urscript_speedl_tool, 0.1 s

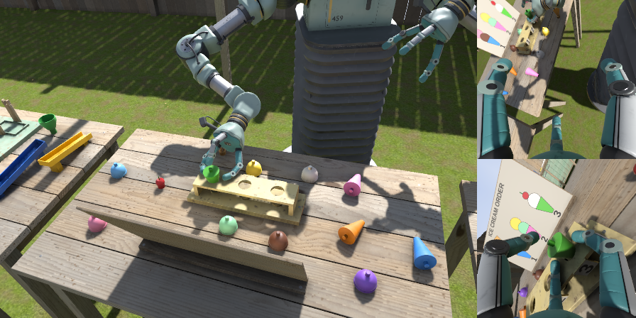R -118 641 689, -41 27 -87, 12 96 24, 60, tips 0 -39 146, 34 16 146, -34 17 146. L 427 464 908, -71 67 -19, -31 -5 95, 142, tips 0 82 147, 71 -41 147, -71 -41 147. Base. Camera 732, -5 66 75, 100 8 0

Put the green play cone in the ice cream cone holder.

speedl(in_tool([-0.003, 0.008, -0.018, 0.00, 0.00, 0.00]), a=5) # right
rq_move(147) # right
set_thumb([0.000, 0.000, 0.000]) # right
set_index([0.000, 0.000, 0.000]) # right
set_middle([0.000, 0.015, -0.001]) # right
speedl(in_tool([0.000, 0.000, 0.000, 0.00, 0.00, 0.00]), a=5) # left
rq_move(0) # left
set_thumb([0.000, 0.000, 0.000]) # left
set_index([0.000, 0.000, 0.000]) # left
set_middle([0.000, 0.000, 0.000]) # left
set_base([0.000, 0.000, 0.00])
